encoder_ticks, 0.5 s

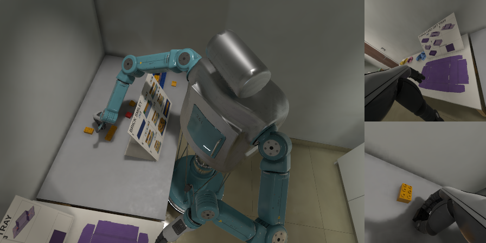R joints 49 54 -89 73 33 -67 129, 415 -503 19, 0 0 -100, 14 -99 0, 27, tips 15 25 124, 21 67 125, 4 67 125. L joints 41 44 -33 126 37 -97 47, 463 233 314, -1 0 -100, -100 0 1, 96, tips 15 12 123, 21 -106 124, 4 -106 125. Torso joints 385. Base. Camera 591 297 1232, -41 -38 -83, -79 60 11
2610,2659,1032,2879,2428,1282,3514,27,15,25,124,21,67,125,4,67,125,2519,2550,1677,3479,2465,945,2579,96,15,12,123,21,-106,124,4,-106,125,385,0,0,2048

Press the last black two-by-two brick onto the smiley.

2676,2757,1025,3049,2426,1229,3457,12,16,41,120,20,56,122,4,62,123,2518,2550,1677,3479,2464,946,2578,96,15,12,123,21,-106,124,4,-106,125,386,0,0,2048
